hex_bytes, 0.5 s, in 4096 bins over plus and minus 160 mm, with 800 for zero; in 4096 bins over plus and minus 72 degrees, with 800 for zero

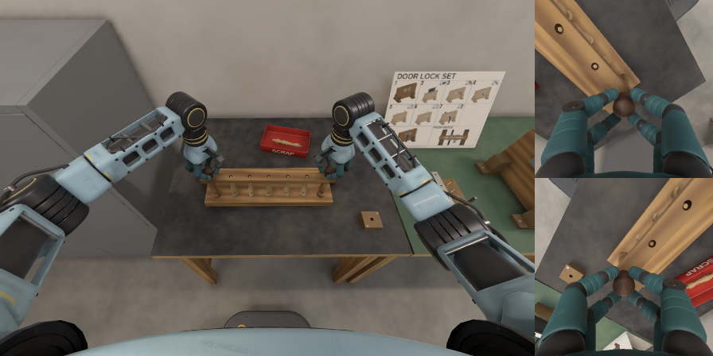R 189 546 408, 0 100 1, -64 0 77, 11, tips 19 -14 130, 19 14 130, -19 12 129, -19 -11 130. L -180 546 406, 0 100 0, -65 -1 -76, 14, tips 19 15 130, 19 -15 131, -19 -11 129, -19 13 130. Base. Head 0 55. Camera 733, 0 82 57, 100 0 0

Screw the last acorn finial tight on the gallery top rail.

7F97F47FD7FC804181E598008008008008008008007F180480080F7F880080480A7F680218CE07800800800800800800800800800800800800800800800800800
